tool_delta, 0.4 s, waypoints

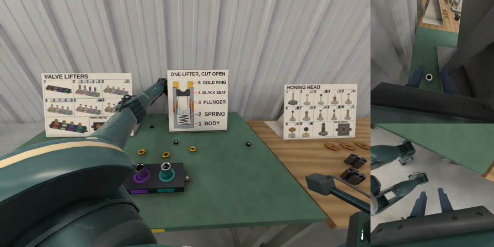R 248 318 38, 0 100 1, 78 0 62, 30. L 41 313 660, 81 57 -11, -13 0 -99, 42. Base. Head 42 33. Camera 384, 0 54 84, 100 0 0

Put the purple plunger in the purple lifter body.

R500500500 L478499517500500500494 B500500500
